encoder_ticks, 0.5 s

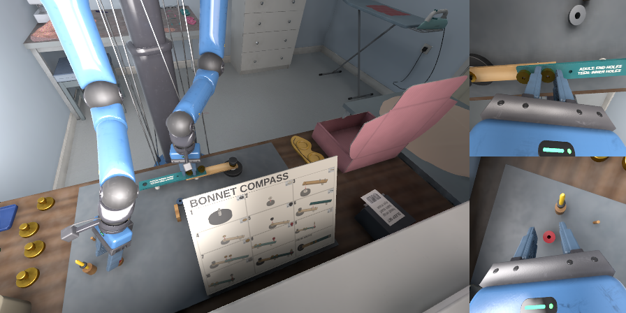R joints 8 13 73 -28 -74 -111, 544 -384 71, 15 -47 -87, -95 -31 0, 45. L joints -44 10 82 0 -92 -163, 380 -75 66, 0 0 -100, -46 -89 0, 27. Torso joints 752. Base. Camera 855 -206 689, -54 38 -75, 53 85 4
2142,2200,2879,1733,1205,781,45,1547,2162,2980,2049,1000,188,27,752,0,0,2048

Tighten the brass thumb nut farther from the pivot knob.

2142,2200,2880,1733,1205,780,45,1548,2162,2982,2050,998,248,42,752,0,0,2048
